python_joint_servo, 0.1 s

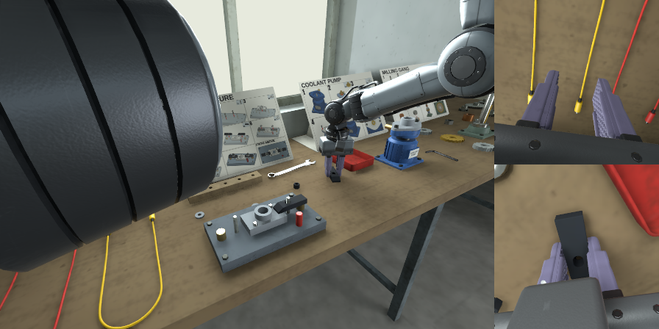R joints -15 6 12 84 -25 -69 41, 304 -335 15, 0 0 -100, -46 -89 0, 26. L joints -27 -7 13 118 19 -91 -34, 251 330 155, 0 0 -100, 0 100 0, 40. Torso joints 683. Base. Camera -206 190 414, 82 -34 -46, -42 -91 -7
right.servo_j([-0.261, 0.105, 0.207, 1.473, -0.430, -1.206, 0.711])
right.gripper.move(0.026)
left.servo_j([-0.474, -0.118, 0.232, 2.068, 0.337, -1.583, -0.599])
left.gripper.move(0.040)
torso.move(0.683)
base.move(0.000, 0.000, 0.000)

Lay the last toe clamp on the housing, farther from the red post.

right.servo_j([-0.266, 0.096, 0.219, 1.499, -0.441, -1.227, 0.712])
right.gripper.move(0.000)
